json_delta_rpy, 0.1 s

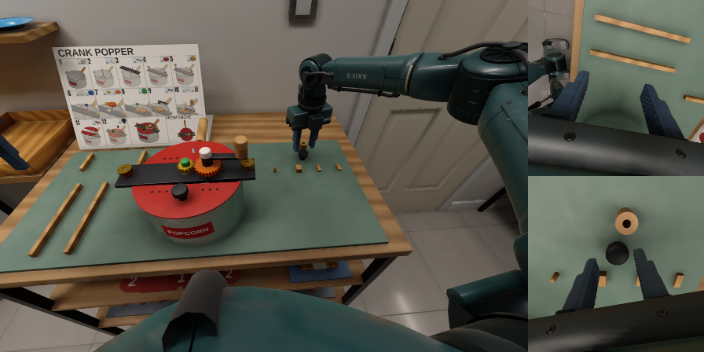R 581 -250 904, -1 0 -100, 12 -99 0, 41. L 456 352 1034, 0 -1 -100, 99 -15 0, 60. Base. Head -13 46. Camera 108 -18 1300, 68 -16 -72, -23 -97 0

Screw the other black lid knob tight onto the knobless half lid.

{"right": {"position": {"x": -0.6, "y": -0.5, "z": -4.1}}}
